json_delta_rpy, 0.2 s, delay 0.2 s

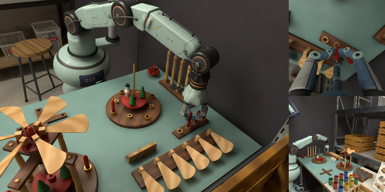R 636 188 878, 0 0 -100, -3 100 0, 9, tips 0 -12 147, 11 6 146, -11 6 146. Base. Camera 1016 -296 1432, -65 44 -62, 54 84 4

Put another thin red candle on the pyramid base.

{"arm": {"position": {"x": -18.0, "y": -18.7, "z": 8.7}, "grip": 0.00}}
